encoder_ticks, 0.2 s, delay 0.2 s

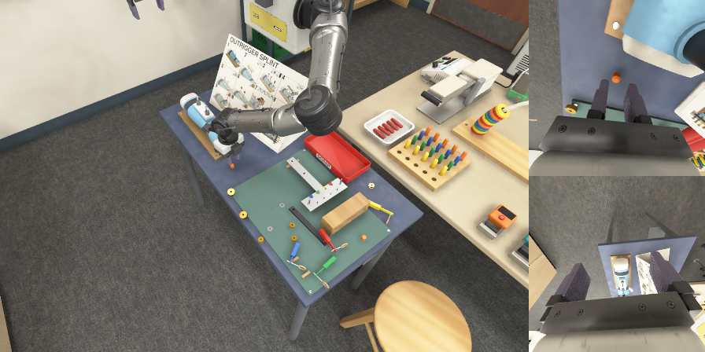R joints 132 74 -122 127 -76 91 -41, 380 -360 341, 0 0 -100, -100 -1 0, 94. L joints 82 45 -115 110 73 -63 -15, 443 220 47, -1 0 -100, -100 -9 1, 27. Torso joints 359. Base. Camera 817 871 927, -38 -46 -80, -77 64 -1
3548,2893,663,3491,1180,3082,1581,94,2979,2562,736,3298,2876,1327,1883,27,359,0,0,2048

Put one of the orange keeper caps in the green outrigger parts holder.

3548,2894,663,3491,1180,3082,1581,94,2969,2558,735,3291,2868,1333,1884,27,358,0,0,2048
